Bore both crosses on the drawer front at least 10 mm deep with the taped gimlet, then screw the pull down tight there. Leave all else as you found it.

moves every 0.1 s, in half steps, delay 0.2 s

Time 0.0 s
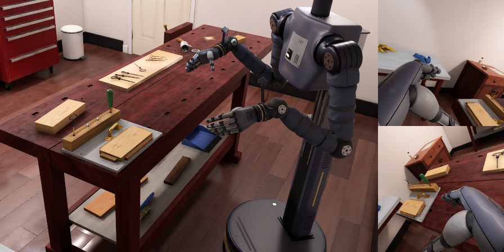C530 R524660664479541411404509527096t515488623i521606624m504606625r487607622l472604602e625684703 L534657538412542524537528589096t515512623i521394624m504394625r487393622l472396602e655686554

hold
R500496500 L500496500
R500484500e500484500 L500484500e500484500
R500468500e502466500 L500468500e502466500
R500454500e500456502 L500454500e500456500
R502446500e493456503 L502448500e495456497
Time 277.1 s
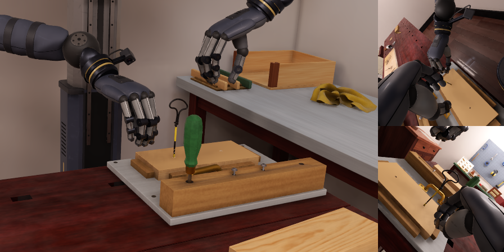C517 R483589501529593476571462440000t515543622i521554624m504555625r488557621l472558610e373539539 L516557513498600498598503518029t515475624i521431625m504431625r487431621l472429609e578495583

L450518467501598497500
Rt500490504i500502501 L451520471499592498500
Rt500490503m500501500 L459516475499574498500
Rt501489503 L472512480499556498500
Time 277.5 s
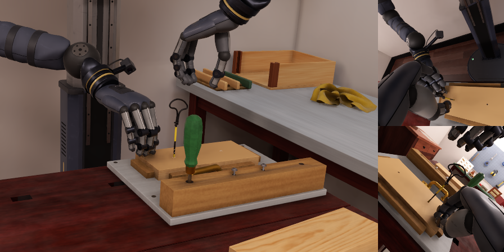C517 R484592501529592475571462440000t515546622i521556626m504555625r488557621l472558610e374540540 L507559505500600500584500446029t515476624i521431625m504431625r487431621l472429609e557495558

R499508503t501488504i500499500 L485508488500532500500
Rt501487504i500499499
R499508503t501485504
Rt501484504
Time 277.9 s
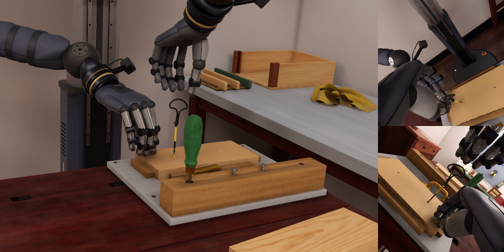C517 R484592501530592475571461441000t515545622i521556626m504555625r488557621l472558610e374540540 L500561500500600500554500416029t515475624i521431625m504431625r487431621l472429609e539495547

Rt502483504
Rt502482504
Rt502482504 L503508501
Rt502481504 L508526504503500501500
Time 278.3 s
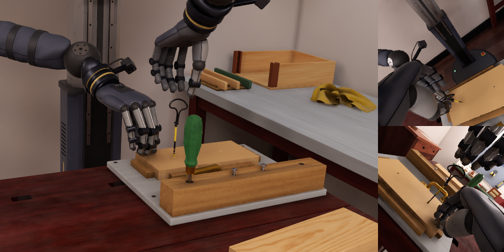C517 R484592501530592475571461441000t514544623i521556625m504555625r488557621l472558610e374540540 L500561501500600500554500416029t515475624i521431625m504431625r487431621l472429609e539495547

Rt502481504 L510538503505500502500t500495500i500505500m500505500r500505500l500505500
Rt501480504 L504540501
L500536500i500505500m500505500r500505500l500505500
Rt502480504 L500524500t500496500i500505500m500505500r500505500l500505500
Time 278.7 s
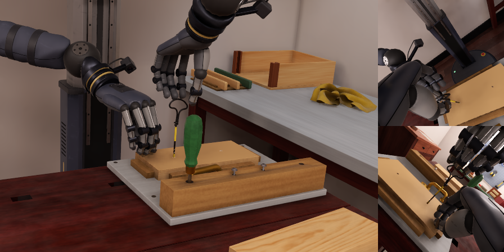C517 R484592501530592475570461441000t515542623i521556625m504555625r488557621l472558610e374540540 L501566501499600502554502416027t515475624i521432625m504432625r487432621l472430609e537498547

Rt502479504 L498512501i500505500m500505500r500505500l500505500
L500504500500498500500t500496500i500505500m500505500r500505500l500505500e501494497
Rt501478504 L500500500500496500500t500496500i500505500m500506500r500505500l500505500
Rt501478504 L502498499500494500500t500496500i500505500m500505500r500505500l500505500
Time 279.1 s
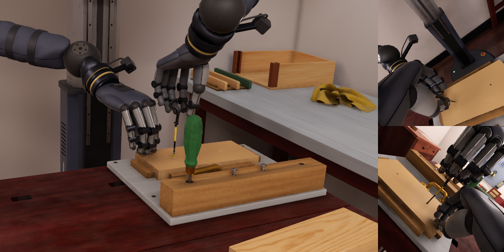C517 R484591501530592475570461441000t515541623i521556625m504555625r488557621l472558610e374540540 L501572501499600503554503416015t515469624i521439625m504439626r487439621l472437609e534500547

Rt501477504 L500500500t500496500i500505500m500506500r500505500l501505500
L500504500500496500500t500496500i500506500m500501499r500505500l501505500
Rt501477504 L497506503500474500500t500496500m500500499r500504500
L494506506501434497500t500496500
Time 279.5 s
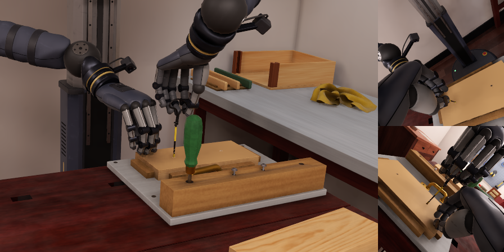C517 R484591501530592475570461441000t515540624i521556625m504555625r488557621l472558610e374540540 L501572501499600503557503418005t515465624i521445626m504444626r487445622l472443609e535500547

Rt500477503 L491504510501402497500t500496500l500501500
L486502509499390498500t501494498i499504498m500502499r500504500l500504500e603516573
Rt500478503 L484500508499392498500t503477490i498513495m501506497r501503499e592504573
L482498504499398498500t506463480i498520490m501511495r501506498
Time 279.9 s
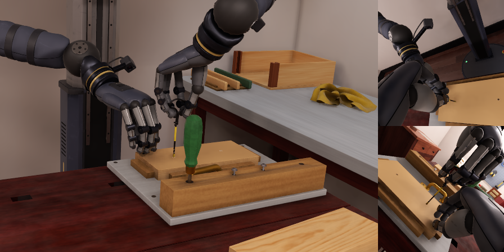C517 R484591501530592475570461441002t516538624i521556625m504555625r488557621l472558610e374540540 L499573503500600503586502449001t514463625i521449626m504444625r487449622l473447609e547503554

Rt501480503 L483498500499406498500t507461476i498522488m501512494r502506497
L486498497500414500500t508463477i498523488m500512494r501504498l500501500
L487496492498422501500t508472484i499516492m500510495r500501500e527494527
Rt500480503 L488496491498424501500t508476487i498513493m501509496e512526532
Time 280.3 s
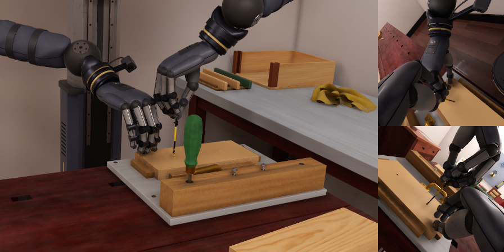C517 R484591501530592475570461441003t515538624i521556625m504555625r488557621l472558610e374540540 L496573504501600502598499522000t512454622i520454624m504446624r488454620l473450609e563503567

L490494489497424499500t509472484i498516491e492566543
Rt500481503 L491496486499422498500t510469481i498518490m501510495r501503499e475580541
L492496484499416498500t510467479m500511494r501504498
L493496481499402498500t509467479
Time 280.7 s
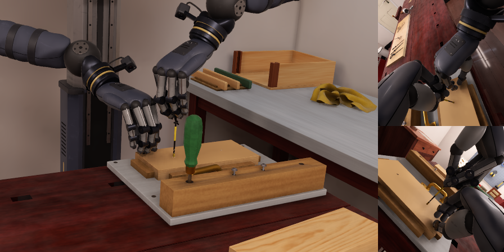C517 R484591501530592475570461441002t515538624i521556625m504555625r488557621l472558610e374540540 L494573503500600502571499571000t511454621i521455623m504446625r488453621l472451609e565509575

Rt500482503 L496494478499392496500t509468480
Rt500482504 L503494478499388496500t508475486i498514492m502509496r500501499e419554482
L504494482497402497500t505485493i499509496m501506498r500501500e428532471
L505494490497446497500t501496498i500502499m500501499r500501500
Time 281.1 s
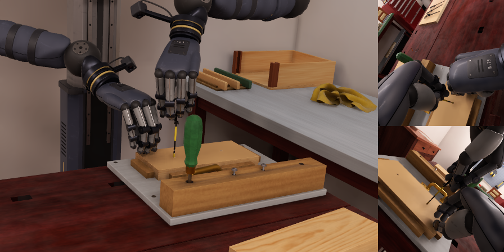C517 R484591501530592475570461441002t516538624i521556625m504555625r488557621l472558610e374540540 L492573500499600502509498600000t511452621i521455624m503446625r488455620l472451609e554525579

L503492497499490498500t500501500i499499500m499499500r500499500l500499500
L503488501500510500500t500501499i499497500m500498499r500498500l499498500
L503482503500518500500t500502499i500496500m500497499r500497499l500497500
Rt499481502 L501472504499530498500t501505500i500493500m500496499r500495500l500495500
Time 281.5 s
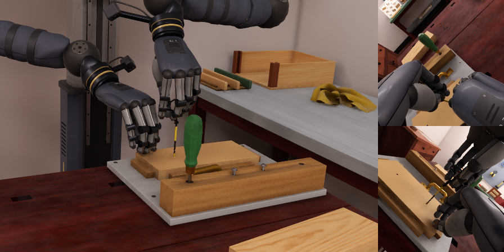C517 R484591501530592475570461441001t516539625i521556625m504555625r488557621l472558610e374540540 L492573498500600500466500594000t511455622i522454624m502445625r487453621l472451609e545529576

L499460504499540498500t503517502i500479501m500488499r501483499l500483500
Rt498481502 L501454508502544499500t504525503i500476500m501483501r500475498l500478500
L502458510503554501500t503509502i499487500m501496501r501489499l501490500
Rt498482503 L502476512503580501500t502504501i499497500m501499501r500496500l501494500e565446508
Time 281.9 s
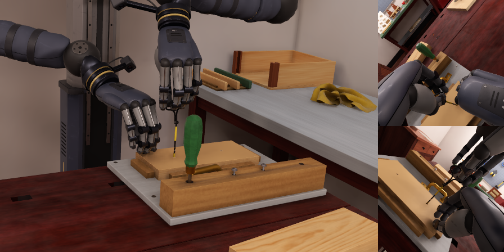C517 R484591501530592475570461441001t516539624i521556625m504555625r488557621l472558610e374540540 L492567499500600499485501599006t511462622i522444625m502439624r487444622l472444609e550526576

L504496516502600499500r500503500e567434508
L507502514501600502500i500502501
L510502511501594502500
L511502507501588502500i500501500e522444477
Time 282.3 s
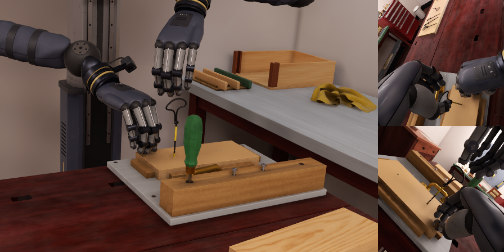C517 R484591501530592475570461441002t515539624i521556625m504556625r488557621l472558610e374540540 L493561502501600501540499592029t515475624i521430625m503431625r487430621l472430610e562515577

L512502504501584502500
L511502502501584502500
Rt499483504 L511502502501592502500
L513500502501600502500
